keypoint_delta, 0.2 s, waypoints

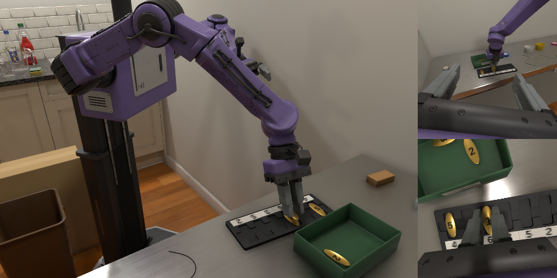R 180 459 578, 15 93 -34, -91 -1 -41, 18. L 128 260 961, 21 13 -97, -95 25 -17, 94. Camera 501, -1 43 90, 100 3 0

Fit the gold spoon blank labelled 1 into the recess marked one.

R537507519484500491518501507 L500500500
